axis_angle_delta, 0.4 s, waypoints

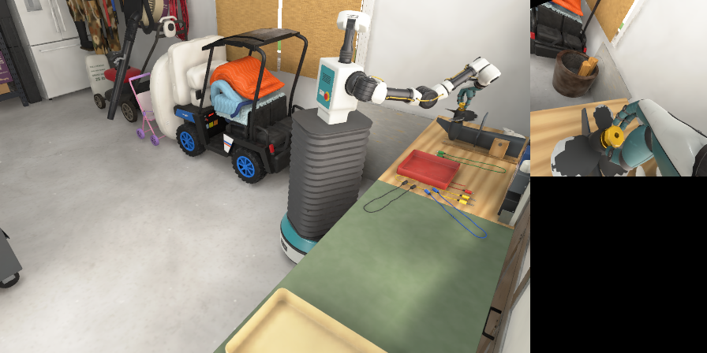R 651 -224 1050, 1 0 -100, 30 95 0, 37, tips 16 20 124, 25 72 125, 6 72 125, -10 43 56, -22 41 51. Base. Camera -983 -1558 1784, 29 78 -55, 94 -34 0

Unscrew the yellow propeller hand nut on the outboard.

position: -0.1 0.1 0.0; rotation: 0.01 0.01 -1.00 28.4; gripper: 4.4; thumb: -0.1 -0.3 0.0; index: 0.0 0.4 0.0; middle: 0.0 0.4 0.0; ring: 0.0 -0.2 0.6; little: 0.1 -0.2 0.7
base: 0.0 0.0 0.0
